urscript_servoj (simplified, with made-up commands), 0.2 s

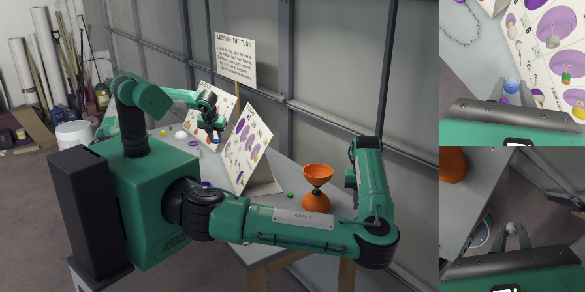R joints 80 61 -72 96 -94 101 5, 596 -405 135, -1 -1 -100, 48 -88 1, 24. L joints 111 49 -102 117 -97 90 91, 566 246 201, 32 18 -93, 42 -91 -3, 33. Torso joints 600. Base. Camera -428 -896 871, 60 68 -42, 73 -68 -7
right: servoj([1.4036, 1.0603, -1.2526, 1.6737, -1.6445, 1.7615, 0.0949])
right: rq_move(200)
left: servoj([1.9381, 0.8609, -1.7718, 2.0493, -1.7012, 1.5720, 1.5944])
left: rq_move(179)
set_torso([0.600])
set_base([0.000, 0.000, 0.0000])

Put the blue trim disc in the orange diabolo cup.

right: servoj([1.4028, 1.0609, -1.2526, 1.6745, -1.6445, 1.7605, 0.0950])
right: rq_move(220)
left: servoj([1.9660, 0.7522, -1.7432, 2.0625, -1.6572, 1.5855, 1.6767])
left: rq_move(200)
